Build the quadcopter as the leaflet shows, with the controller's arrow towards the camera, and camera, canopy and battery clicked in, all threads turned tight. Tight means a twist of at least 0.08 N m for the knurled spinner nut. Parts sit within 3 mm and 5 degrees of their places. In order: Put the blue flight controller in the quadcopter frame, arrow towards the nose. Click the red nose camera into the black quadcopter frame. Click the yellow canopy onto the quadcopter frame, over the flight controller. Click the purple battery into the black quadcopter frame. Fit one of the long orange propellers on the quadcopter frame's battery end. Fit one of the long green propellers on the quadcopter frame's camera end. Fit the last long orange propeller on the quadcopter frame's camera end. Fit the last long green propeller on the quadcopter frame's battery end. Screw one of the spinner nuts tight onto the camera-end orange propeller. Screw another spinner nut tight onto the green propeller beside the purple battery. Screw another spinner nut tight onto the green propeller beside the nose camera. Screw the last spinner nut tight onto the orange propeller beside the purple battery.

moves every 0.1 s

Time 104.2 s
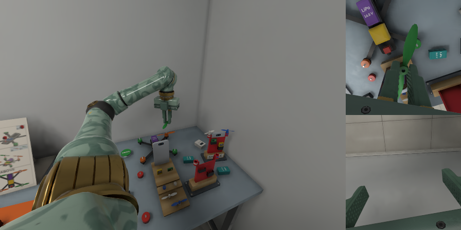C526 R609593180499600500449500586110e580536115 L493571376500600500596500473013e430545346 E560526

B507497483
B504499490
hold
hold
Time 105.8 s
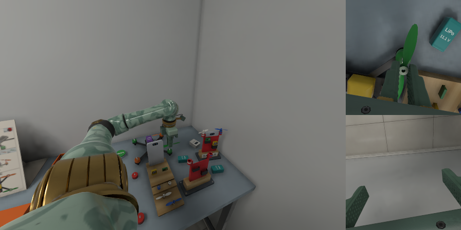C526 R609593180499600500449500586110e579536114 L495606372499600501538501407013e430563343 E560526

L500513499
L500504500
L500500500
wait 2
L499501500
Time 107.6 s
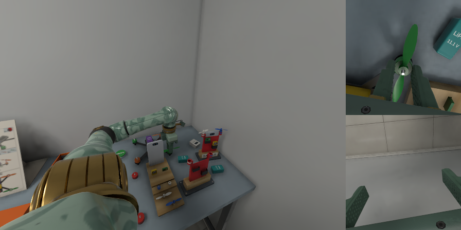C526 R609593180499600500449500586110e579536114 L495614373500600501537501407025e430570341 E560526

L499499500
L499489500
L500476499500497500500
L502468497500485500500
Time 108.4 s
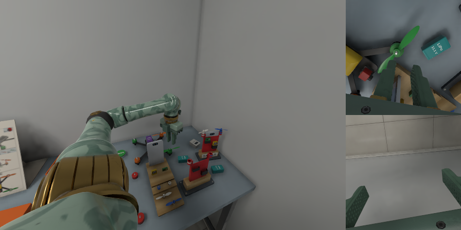C526 R609593180499600500449500586110e579536114 L498597370500600500580500440022e430555345 E560526

L507485493499462500500
L506486493500466500500
L505488495500472500500
L503493497500483500500
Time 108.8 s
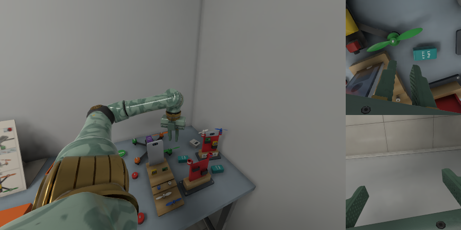C526 R609593180499600500449500586110e579536114 L501592367500600500598500481022e432549346 E560526

hold
hold
hold
hold
B498500505
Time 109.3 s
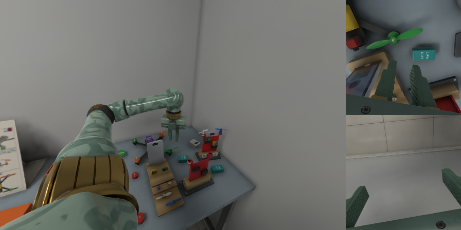C526 R609593180499600500449500586110e579536114 L501591367500600500599500483022e432548346 E560526

B494501513
B488502522
B483503531
B479503540
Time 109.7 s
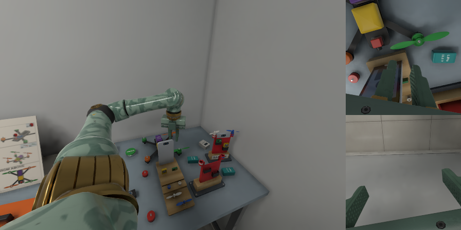C526 R609593180499600500449500586110e579536113 L501591367500600500599500483022e435548347 E560526

B475503549
B471503557
B467504564
L498499499 B464504568
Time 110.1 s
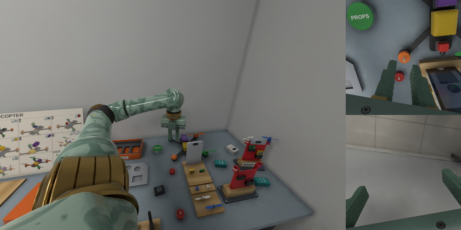C526 R609593180499600500449500586110e579536112 L501592367500600500599500483022e437548348 E560526

B462504574
B460504578
B457505582
B456505583
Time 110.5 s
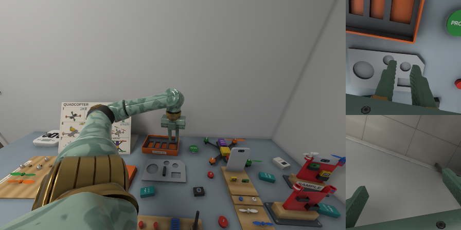C526 R609593180499600500449500586110e579536111 L501592367500600500599500483022e438549348 E560526

B456504585
B456504586
B457504583
B458504581
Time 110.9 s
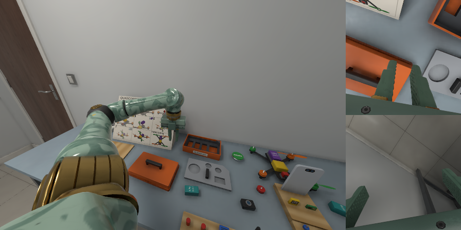C526 R609593180499600499449500586110e579536112 L501592367500600500599500483022e438549348 E560526

B460504577
B462504574
B464504569
B468504562
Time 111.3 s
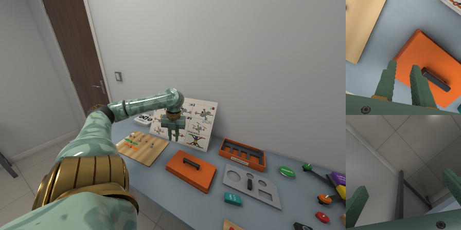C526 R609593180499600499449500586110e579536112 L501592367500600500599500483022e437549348 E560526

B471504556
B475503548
B480503539
B484502531
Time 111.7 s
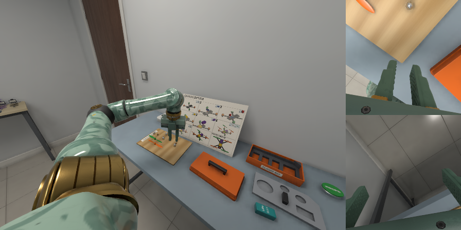C526 R609593180500600500449500586110e579536113 L501591367500600500599500483022e435549347 E560526

B489502521
B494501512
hold
hold
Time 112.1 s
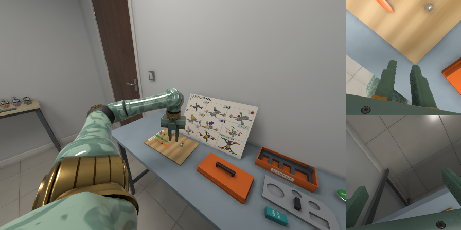C526 R609593180500600500449500586110e579536114 L501591367500600500599500483022e432549346 E560526

hold
hold
hold
hold
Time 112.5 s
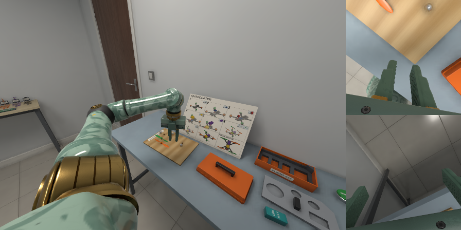C526 R609593180500600500449500586110e579536114 L501591367500600500599500483022e432549346 E560526

L492504514500486500500
L483509528500471500500
L476512538500462500500
L475513541500458500500
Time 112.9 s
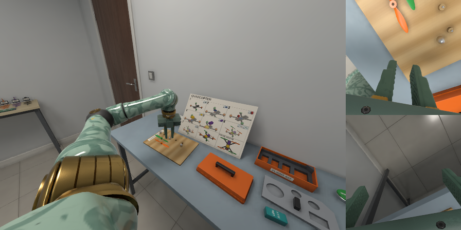C526 R609593180499600500449500586110e579536114 L494595379500600500597500524022e431553345 E560526

L474513542501457501500
L475515541501458501500
L479521534501465501500
L484528525501474500500
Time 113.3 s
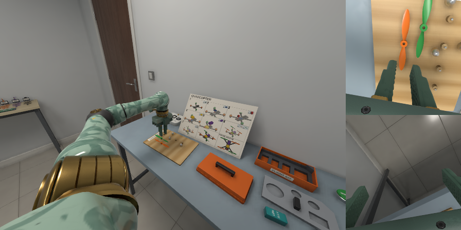C526 R609593180499600500449500586110e579536114 L484603394500600500570500571022e430553345 E560526

L491530514501486500500
L497526505501495500500
L500515501
L500505500
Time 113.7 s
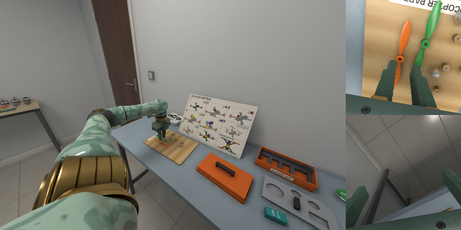C526 R609593180499600500449500586110e579536114 L483612396500600500564500577022e431553345 E560526

hold
hold
hold
L498504498
L496509496500499500500
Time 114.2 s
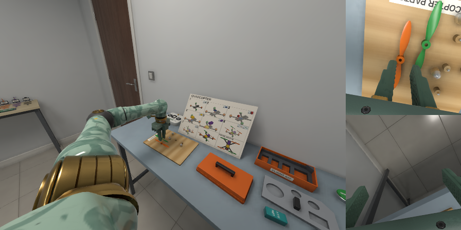C526 R609593180499600500449500586110e579536114 L482613396500600501564500577022e430554345 E560526

L496513496
L498515498
L500515499
L500512500e501496501
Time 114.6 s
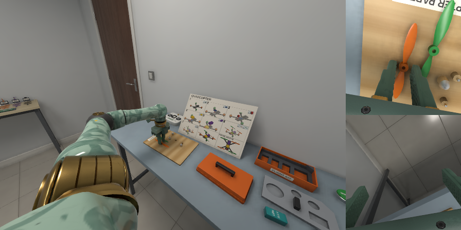C526 R609593180499600500449500586110e579536114 L482619395500600501564500577022e430556345 E560526

L500507500
hold
hold
L499500500500500500478
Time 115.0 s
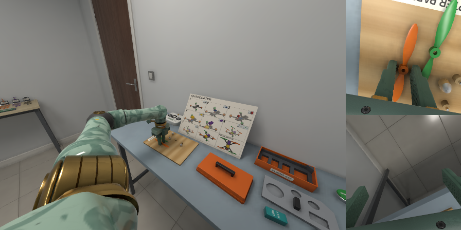C526 R609593180499600500449500586110e579536114 L482621395500600501564500577017e430555345 E560526

hold
hold
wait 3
L500486500
L500472500
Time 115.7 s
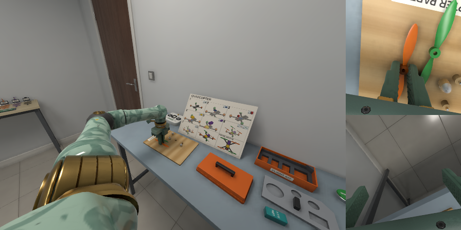C526 R609593180499600500449500586110e579536114 L481619395500600501564500577013e430555345 E560526

L503461499500497500500
L508456497500492500500
L518455493500482500500
L527459490499474500500
